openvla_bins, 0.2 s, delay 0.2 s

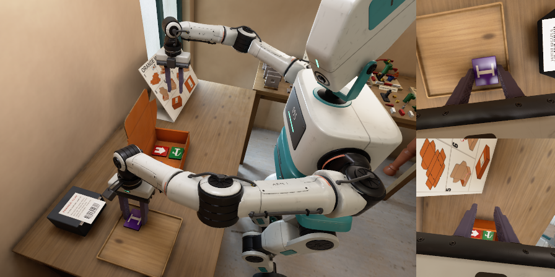R -146 -219 978, -5 71 70, 99 13 -5, 40. L -245 267 743, -10 83 55, -97 -22 15, 54. Base. Camera 1547, 6 -70 -71

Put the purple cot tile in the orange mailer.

128 128 128 128 128 128 80 140 106 114 126 152 153 92 128 128 128
